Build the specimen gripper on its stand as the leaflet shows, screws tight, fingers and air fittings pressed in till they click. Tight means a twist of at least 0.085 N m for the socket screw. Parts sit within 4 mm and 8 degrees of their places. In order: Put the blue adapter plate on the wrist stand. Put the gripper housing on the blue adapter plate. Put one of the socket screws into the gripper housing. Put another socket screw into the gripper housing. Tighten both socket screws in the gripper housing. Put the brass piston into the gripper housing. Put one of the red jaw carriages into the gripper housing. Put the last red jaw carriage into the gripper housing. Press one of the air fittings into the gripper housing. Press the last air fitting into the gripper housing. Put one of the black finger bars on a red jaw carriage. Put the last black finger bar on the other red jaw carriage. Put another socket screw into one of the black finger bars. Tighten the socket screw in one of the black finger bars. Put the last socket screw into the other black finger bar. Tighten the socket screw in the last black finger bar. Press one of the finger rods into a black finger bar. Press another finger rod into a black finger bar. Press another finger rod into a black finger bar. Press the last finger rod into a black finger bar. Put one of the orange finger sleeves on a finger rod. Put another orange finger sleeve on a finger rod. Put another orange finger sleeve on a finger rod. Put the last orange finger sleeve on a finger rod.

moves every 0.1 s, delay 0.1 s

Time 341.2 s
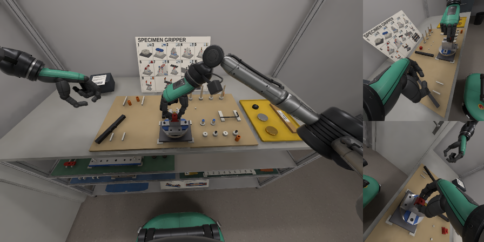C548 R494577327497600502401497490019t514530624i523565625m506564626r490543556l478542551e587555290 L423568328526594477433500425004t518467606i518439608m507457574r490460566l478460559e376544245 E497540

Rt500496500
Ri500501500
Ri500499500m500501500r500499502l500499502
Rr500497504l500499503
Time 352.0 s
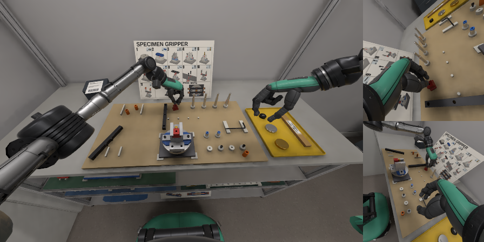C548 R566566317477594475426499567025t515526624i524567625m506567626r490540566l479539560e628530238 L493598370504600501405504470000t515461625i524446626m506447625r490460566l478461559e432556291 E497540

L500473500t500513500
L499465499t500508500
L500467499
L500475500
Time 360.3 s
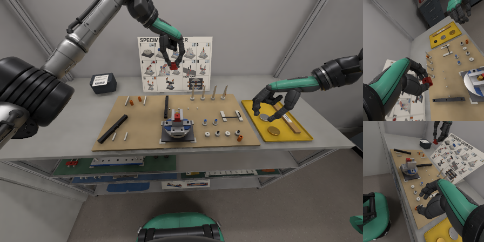C548 R566566317477594475426499567025t515526624i524567625m506567626r490540566l479539560e628530238 L492550368504600501406504467015t515468624i524439625m506438625r490457556l478458551e432533295 E497540

L504531470500505499500
L505535466500506499500
L505535464499506499500t504475491
L505535465499505500500
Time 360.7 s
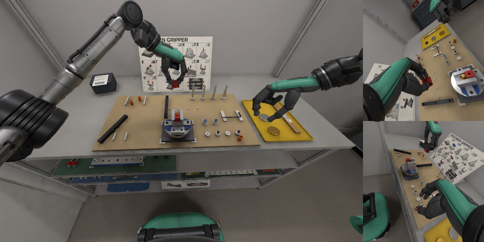C548 R566566317477594475426499567025t515526624i524567625m506567626r490540566l479539560e628530238 L494563355505600502403505474015t515468624i524439625m506438625r490457556l478458551e422546291 E497540

L505533469499505500500
L503528480e488515490
L501521492500502499500
L500511498
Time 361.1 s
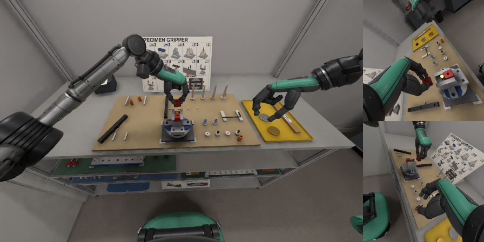C548 R566566317477594475426499567025t515526624i524567625m506567626r490540566l479539560e628530238 L495576344505600501402505480015t515468624i524439625m506438625r490457556l478458551e415556285 E497540

L500503499499500500500
hold
hold
hold
L499500500500501500500
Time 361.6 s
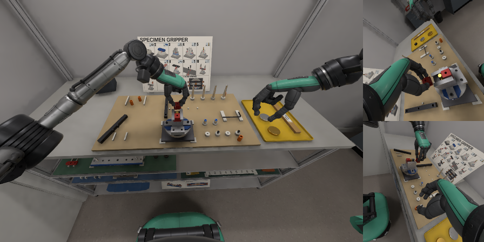C548 R566566317477594475426499567025t515526624i524567625m506567626r490540566l479539560e628530238 L496578344505600500402505480015t515468624i524439625m506438625r490457556l478458551e415557285 E497540

L499500499500502500500
L500500498
L501499497
L500499497
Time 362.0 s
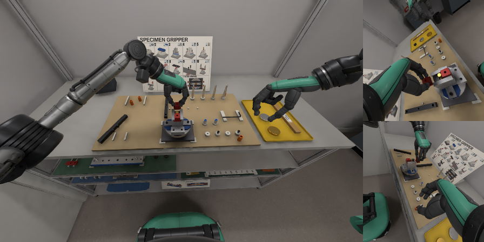C548 R566566317477594475426500567025t515526624i524567625m506567626r490540566l479539560e628530238 L495578344505600500402505482015t515468624i524439625m506438625r490457556l478458551e415557285 E497540

L500499497
L500500498
hold
L499501499
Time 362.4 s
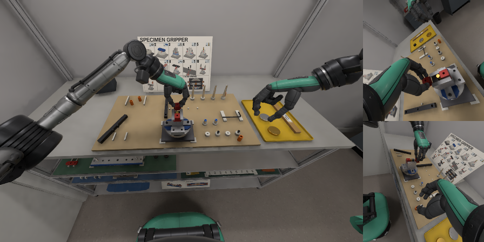C548 R566566317477594475426499567025t515526624i524567625m506567626r490540566l479539560e628530238 L496578343505600500402505482015t515468624i524439625m506438625r490457556l478458551e414557284 E497540

hold
L499499499
hold
L499499498500501500500
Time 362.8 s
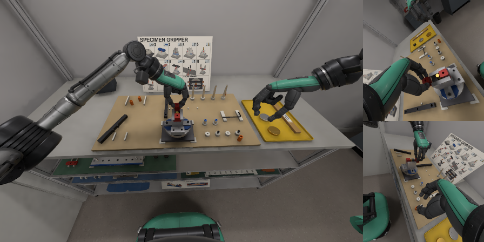C548 R566566317477594475426499567025t515526624i524567625m506567626r490540566l479539560e628530238 L495578342505600500402505482015t515468624i524439625m506438625r490457556l478458551e414557284 E497540

hold
L500500499499502500500
L500500499499503500500
L500500498499504500500
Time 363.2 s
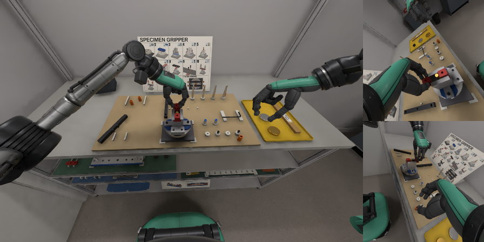C548 R566566317477594475426499567025t515526624i524567625m506567626r490540566l479539560e628530238 L495578342505600500401505484015t515468624i524439625m506438625r490457556l478458551e414557284 E497540

L501500498499505500500
L501500497499505500500
L501500496499505500500
L501500495499504500500
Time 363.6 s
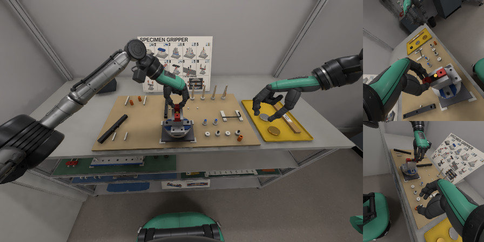C548 R566566317477594475426499567025t515526624i524567625m506567626r490540566l479539560e628530238 L495578341505600498401505490015t515468624i524439625m506438625r490457556l478458551e415557285 E497540

L501500494
L500500494
L500500494501500500500
L500500494
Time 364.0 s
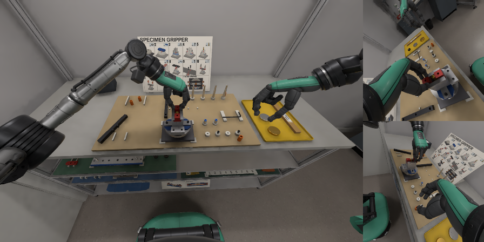C548 R566566317477594475426499567025t515526624i524567625m506567626r490540566l479539560e628530238 L496578339505600497400505494015t515468624i524439625m506438625r490457556l478458551e415558285 E497540

L500500495501500500500
L500500497
hold
hold
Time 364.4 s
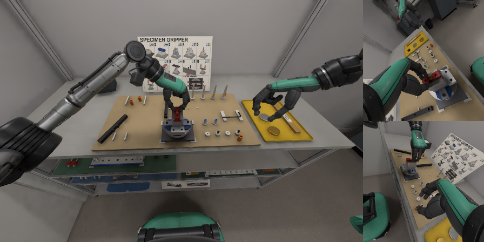C548 R566566317477594475426499567025t515526624i524567625m506567626r490540566l479539560e628530238 L496578337505600499400505494015t515468624i524439625m506438625r490457556l478458551e414558284 E497540

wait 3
L500501500
hold
hold
Lt501487496i499506498m500505498
Lt501500500i500501500m500501500
L500500499t500501500i500499500m500499500
Lt500502500i500499500m500499500
Lt500502500i500498500m500498500
Lt500502500i500497500m500497500
Lt500504500i500496500m500496500
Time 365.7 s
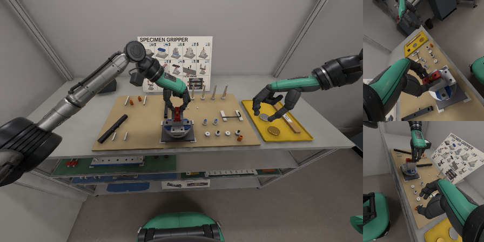C548 R566566317477594475426499567025t515526624i524567625m506567626r490540566l479539560e628530238 L496578337505600498400505494019t515470624i524436626m506436625r490457556l478458551e414558284 E497540

Lt500505500m500498500
Li500499500m500500499
Lm500501500r500501502l500501501
Lt500499500r500504503l500502505
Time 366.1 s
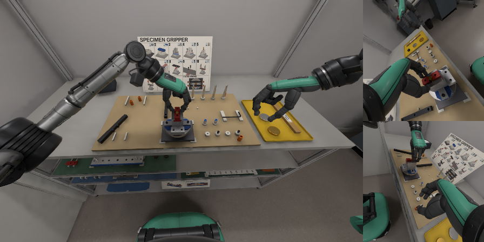C548 R566566317477594475426499567025t515526624i524567625m506567626r490540566l479539560e628530238 L496578337505600498400505494027t515474624i524433626m506433625r490457556l478458551e414558284 E497540

Lt500499500r500501505l500501504
Lr500501504l501502504
Lm500499500r500499505l501501504
Ll501501504
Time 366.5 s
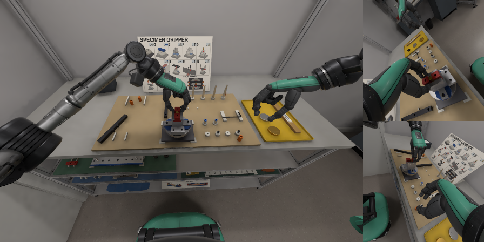C548 R566566317477594475426499567025t515526624i524567625m506567626r490540566l479539560e628530238 L496578337505600498400505494026t515474624i524433626m506433625r490459561l478460555e414558284 E497540

Rt500499501i500502501m500500499 Lr500500503
Rt500491502i499512503m499491493
Rt500478502i497525502m499479476 Lr500500502
Rt500468499i494531498m500478461 Lr500501501
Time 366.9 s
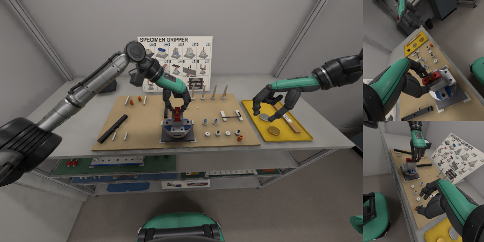C548 R566566317477594475426499567029t515524625i524571627m506564623r490540566l479539560e628530238 L496578337505600498400505494027t515474624i524433626m506433625r490459565l479461559e414558284 E497540

Rt500471497i494526496m501488461
Ri494514496m501497478
Rm501499492
Rm500500495
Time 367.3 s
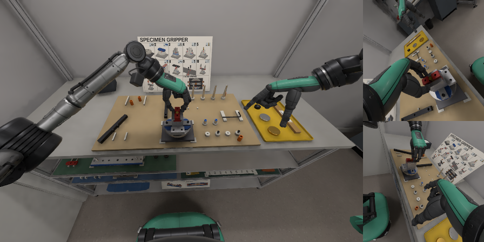C548 R566566317477594475426499567069t515490624i517605624m506543579r490540566l479539560e628530238 L496578337505600498400505494027t515474624i524433626m506433625r490460566l479461559e414558284 E497540

Rm500501496
hold
hold
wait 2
R497502502501501499500t500506502i500494502 L498491500
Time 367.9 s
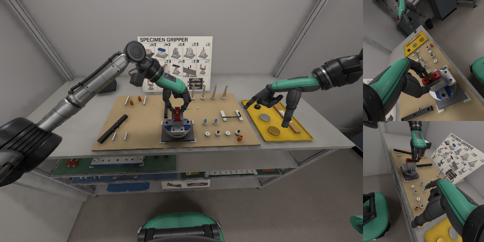C548 R566566317477594475426499567071t515488623i515605623m506544574r490540566l479539560e628530238 L496578337505600498400505494027t515474624i524433626m506433625r490460566l479461559e414558284 E497540

R493504504503501497500t500512501i500486502 L494483500499499500500
R489506506505501495500t500515501i500483502 L479484498497493500500
R486508507506502494500t500511500i500487500 L462491496495488500500
R482511509508504492500t500510500i500489500 L451495495494485500500
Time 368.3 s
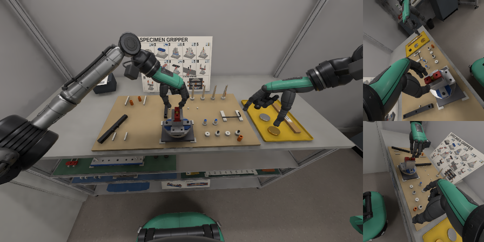C548 R563568319481596479427500568053t515500625i515592626m506544574r490540566l479539560e628531239 L492573336505600497401505490027t515474624i524433626m506432625r490460566l479461559e411556283 E497540

R479513511509504491500t500512500i500489500 L449496495493484499500e465496475
R478514512510504490500t500512500i500488500 L449496495492484499500
R478514512511504490500t500510500i500488500 L449496495492484499500
R478514512510504490500t500509500i500488500 L449496495493484498500
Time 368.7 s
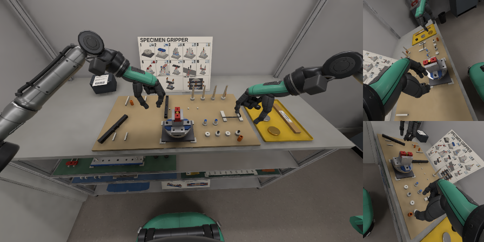C548 R555574324493599492430500572032t515513625i515577626m506544574r490540566l479539560e627536245 L471571334508599488406504466027t515474624i524433626m506432625r490460566l479461559e397556273 E497540

R477514513509504490500t500509500i500494500 L448496495493484498500
R477514513509504490500t500510500i500494500 L448496495493484497500
R477514513509503490500t500503499i500494499 L448496495493485497500
R478515513509504489500t501512497i502484496m500500498r500500498l500500498 L450496495494485497500
